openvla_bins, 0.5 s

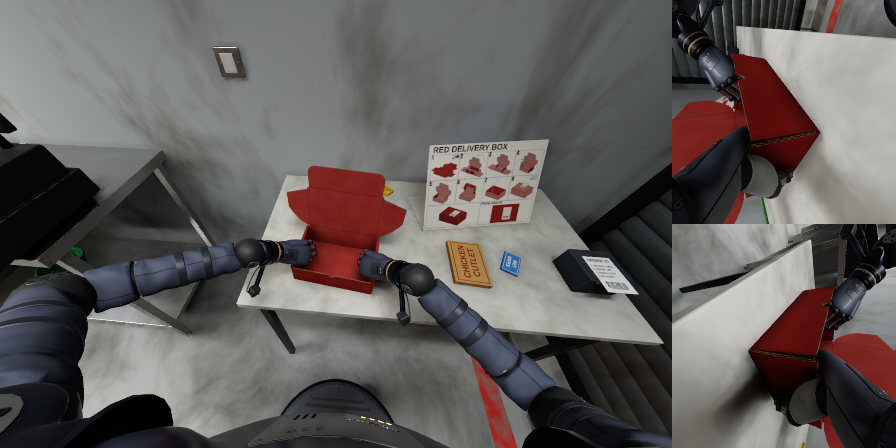R 121 134 714, 22 2 98, -97 -9 22, 7, tips 14 37 123, 21 58 124, 4 60 124, -12 59 121, -28 60 109. L -113 98 746, 0 -2 100, -99 -16 -1, 4, tips 14 -42 122, 21 -60 123, 4 -61 124, -12 -61 121, -27 -63 109. Base. Camera 647, 0 -66 -75

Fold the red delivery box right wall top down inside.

127 128 125 121 122 133 0 127 121 131 128 130 128 128 128 128 128 128 128 128 128 128 130 128 126 120 136 130 0 125 146 140 128 120 131 127 125 130 127 124 129 128 128 128 128 128 128
